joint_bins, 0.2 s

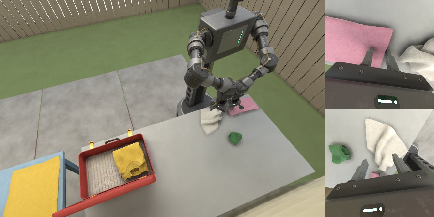R joints 101 40 -123 118 -63 -5 53, 445 -289 152, 0 0 -100, -93 -37 0, 70. L joints 76 -20 -119 69 -67 -4 -11, 416 -89 16, 1 6 -100, -22 -97 -6, 34. Torso joints 801. Base. Camera 855 -908 1146, -52 24 -82, 46 89 -3

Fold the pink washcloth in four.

128 128 128 128 128 128 128 163 128 129 128 129 127 128 128 64 128 128 128 128
